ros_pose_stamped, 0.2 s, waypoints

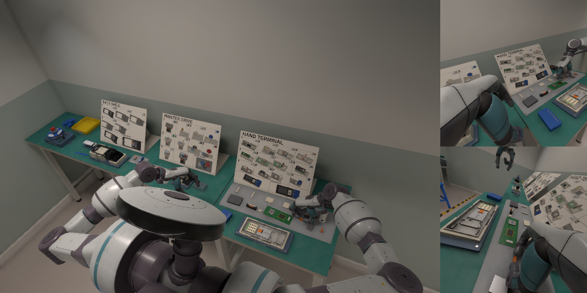R 709 -138 6, -20 6 -98, 23 97 2, 7, tips 24 37 133, 27 76 135, 9 54 88. L 556 364 176, 3 -40 -92, -96 25 -14, 33, tips 21 -21 153, 22 -95 155, 9 -54 92. Base. Camera -170 -356 1259, 63 44 -64, 47 -87 -13
right_pose: {position: {x: 0.7089, y: -0.1375, z: 0.0059}, orientation: {x: -0.112, y: -0.988, z: -0.021, w: 0.103}}
right_gripper: {position: 0.0071}
right_thumb: {thumb_x: 0.0243, thumb_y: 0.0373, thumb_z: 0.1327}
right_index: {index_x: 0.0266, index_y: 0.0755, index_z: 0.1347}
right_middle: {middle_x: 0.0085, middle_y: 0.0541, middle_z: 0.0876}
left_pose: {position: {x: 0.5560, y: 0.3644, z: 0.1761}, orientation: {x: 0.590, y: -0.781, z: 0.171, w: 0.110}}
left_gripper: {position: 0.0333}
left_thumb: {thumb_x: 0.0211, thumb_y: -0.0211, thumb_z: 0.1529}
left_index: {index_x: 0.0217, index_y: -0.0952, index_z: 0.1548}
left_middle: {middle_x: 0.0086, middle_y: -0.0543, middle_z: 0.0925}
base: {forward: 0.0000, left: 0.0000, turn_left: 0.000}

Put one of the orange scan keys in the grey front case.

right_pose: {position: {x: 0.7089, y: -0.1375, z: 0.0078}, orientation: {x: -0.112, y: -0.988, z: -0.021, w: 0.103}}
right_gripper: {position: 0.0041}
right_thumb: {thumb_x: 0.0243, thumb_y: 0.0393, thumb_z: 0.1319}
right_index: {index_x: 0.0267, index_y: 0.0735, index_z: 0.1338}
right_middle: {middle_x: 0.0085, middle_y: 0.0545, middle_z: 0.0832}
left_gripper: {position: 0.0334}
left_thumb: {thumb_x: 0.0212, thumb_y: -0.0214, thumb_z: 0.1529}
left_index: {index_x: 0.0209, index_y: -0.0951, index_z: 0.1548}
left_middle: {middle_x: 0.0086, middle_y: -0.0544, middle_z: 0.0926}
base: {forward: -0.0001, left: 0.0001, turn_left: 0.000}
